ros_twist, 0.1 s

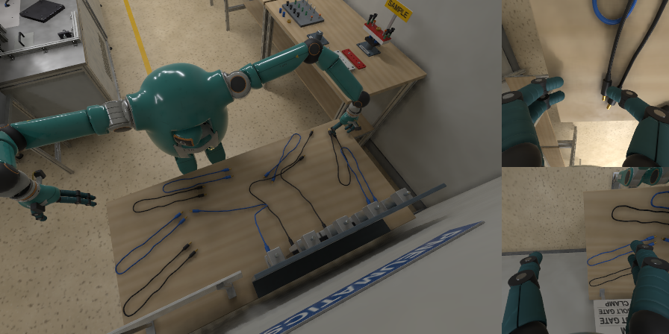R 315 -464 255, 0 0 -100, 0 100 0, 126, tips 0 -75 146, 12 74 147, -12 74 147. L 285 715 21, -1 1 -100, -10 -100 0, 60, tips 0 39 138, 12 -38 139, -12 -38 139. Base. Camera 750 -22 974, -42 20 -88, 40 92 2

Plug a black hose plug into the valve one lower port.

right_twist: {linear: {x: 0.000, y: 0.000, z: 0.000}, angular: {x: 0.00, y: 0.00, z: 0.00}}
right_gripper: {position: 0.126}
right_thumb: {thumb_x: 0.000, thumb_y: 0.000, thumb_z: 0.000}
right_index: {index_x: 0.000, index_y: 0.000, index_z: 0.000}
right_middle: {middle_x: 0.000, middle_y: 0.000, middle_z: 0.000}
left_twist: {linear: {x: 0.003, y: 0.029, z: 0.008}, angular: {x: 0.00, y: 0.00, z: 0.00}}
left_gripper: {position: 0.058}
left_thumb: {thumb_x: 0.000, thumb_y: -0.005, thumb_z: -0.010}
left_index: {index_x: 0.000, index_y: 0.016, index_z: -0.026}
left_middle: {middle_x: 0.000, middle_y: 0.020, middle_z: -0.030}
cmd_vel: {linear: {x: 0.000, y: 0.000}, angular: {z: 0.00}}
